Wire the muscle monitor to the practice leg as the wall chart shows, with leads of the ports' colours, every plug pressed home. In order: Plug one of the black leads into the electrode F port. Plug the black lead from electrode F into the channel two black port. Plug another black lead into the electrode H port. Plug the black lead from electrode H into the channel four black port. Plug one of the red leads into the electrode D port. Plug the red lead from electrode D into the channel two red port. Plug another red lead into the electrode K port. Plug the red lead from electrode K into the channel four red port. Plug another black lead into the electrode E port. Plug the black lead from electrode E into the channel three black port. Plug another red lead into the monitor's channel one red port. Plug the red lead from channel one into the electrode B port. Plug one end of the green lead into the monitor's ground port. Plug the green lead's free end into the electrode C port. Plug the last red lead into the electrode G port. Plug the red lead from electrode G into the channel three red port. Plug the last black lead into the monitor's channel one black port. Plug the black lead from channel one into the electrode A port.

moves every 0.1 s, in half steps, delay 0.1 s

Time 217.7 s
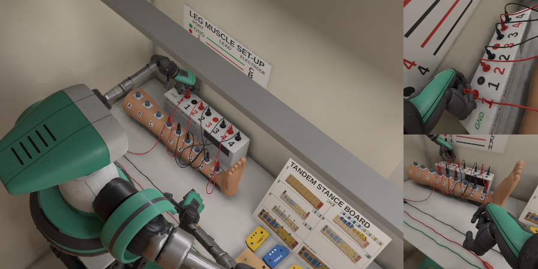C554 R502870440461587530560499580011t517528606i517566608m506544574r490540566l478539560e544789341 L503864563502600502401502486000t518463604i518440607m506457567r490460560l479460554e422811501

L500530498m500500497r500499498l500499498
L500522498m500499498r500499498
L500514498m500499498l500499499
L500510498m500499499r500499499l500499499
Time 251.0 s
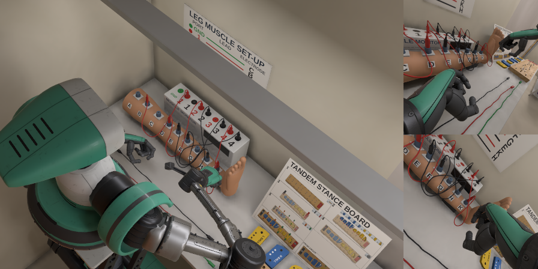C554 R525860449509599494557499582012t518528607i517566608m506544574r490540566l479539560e544791358 L464875484536557426410500457011t518472607i518434608m506457574r490460566l478461560e371836449

R522544396486512483500e485492446
R520546397487512485500
R518544397487510487500
R516546397489510489500
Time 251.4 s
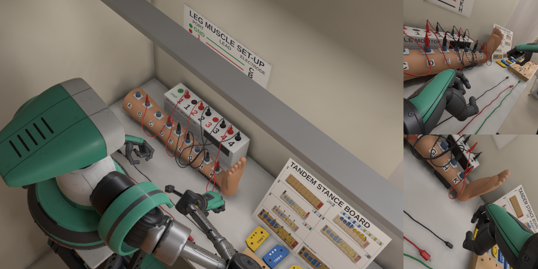C554 R530869427519597484564500577012t518528607i517566608m506544574r490540566l479539560e542790347 L463876483535557426410500457011t518472607i518434608m506457574r490460566l478461560e370836448

R516548397491508489500
R514552399493506491500
R514556401495506493500
R511562409496504496500
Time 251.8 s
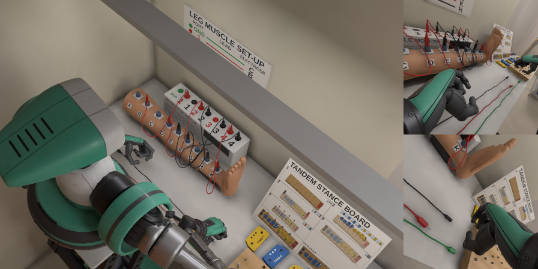C554 R533879406525594477568500573012t518528607i517566608m506544574r490540566l479539560e537787336 L463876483535557426410500457011t518472607i518434608m506457574r490460566l478461560e370836448

R510564421496502498500
R505552444
R503536466498502498500
R501518486
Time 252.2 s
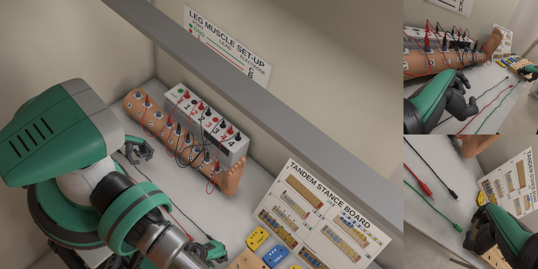C554 R534890391526593475569500572012t518528607i517566608m506544574r490540566l479539560e534786331 L463876483535557426410500457011t518472607i518434608m506457574r490460566l478461560e370836448

R500506496
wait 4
R500498502 L500500502
hold
hold
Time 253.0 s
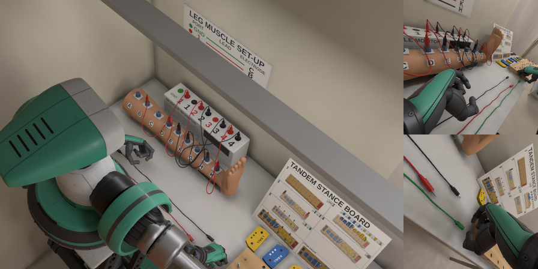C554 R535892390527593474570500572012t518528607i517566608m506544574r490540566l479539560e534787331 L463876483535557426410500457011t518472607i518434608m506457574r490460566l478461560e370836448

hold
R498510502
R498522502
R498532502500498500500
R500532500t500502500i500497500
